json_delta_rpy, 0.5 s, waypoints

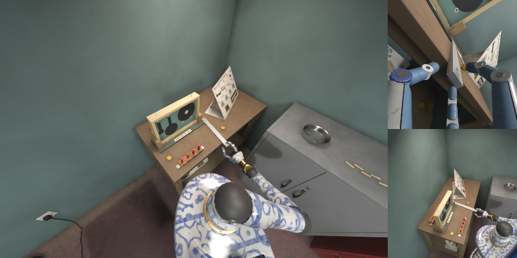R 453 -222 1, 95 32 0, 28 -82 50, 54, tips 0 -35 146, 30 18 147, -30 18 147. Base. Camera 14 134 834, 61 -14 -78, -22 -97 0

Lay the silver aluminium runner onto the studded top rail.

{"arm": {"position": {"x": 0.9, "y": -0.3, "z": -1.3}, "rotation": {"roll": -0.2, "pitch": -0.1, "yaw": 0.0}, "grip": 0.31, "thumb": {"thumb_x": 0.0, "thumb_y": 4.0, "thumb_z": 0.0}, "index": {"index_x": -4.0, "index_y": -3.0, "index_z": 0.0}, "middle": {"middle_x": 4.0, "middle_y": -3.0, "middle_z": 0.0}}, "base": {"forward": 0.1, "left": -0.1, "turn_left": 0.0}}
